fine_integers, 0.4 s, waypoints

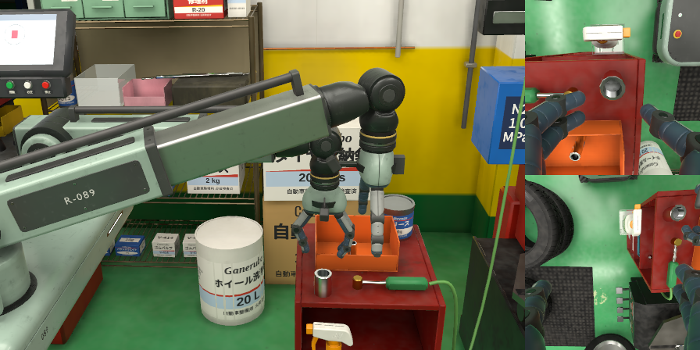R 670 11 1059, 0 0 -100, 0 100 0, 126, tips 0 -75 146, 12 74 147, -12 74 147. L 591 183 911, 0 0 -100, -100 8 0, 58, tips 0 38 145, 12 -36 146, -12 -37 146. Camera 557 -906 1557, -8 91 -40, 100 7 -2
67024,1059,105930,-2,-31395,15,12610,0,-7487,14559,1151,7361,14675,-1152,7361,14675,59099,18297,91117,-21331,23009,1,5751,0,3808,14523,1151,-3625,14625,-1151,-3681,14613

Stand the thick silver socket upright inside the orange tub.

67030,1068,105922,-3,-31406,9,12610,0,-7487,14560,1151,7360,14675,-1152,7360,14675,58987,17751,84826,-21244,23125,-9,5805,0,3836,14526,1152,-3662,14629,-1151,-3718,14617
